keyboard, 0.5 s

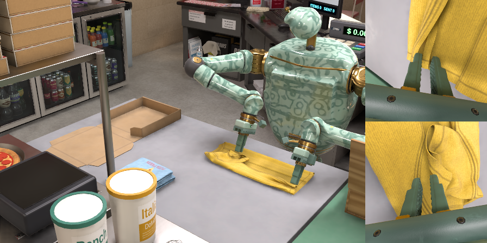R 227 925 1660, -27 91 -31, -59 -41 -69, 14. L 409 931 1420, -34 85 -41, 54 53 65, 14. Base. Camera 1810, -1 43 90, 100 1 0

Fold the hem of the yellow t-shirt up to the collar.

R> d20 r7 w22 i9 l8 z2 L> d18 r8 w22 i6 q1 l5 z2
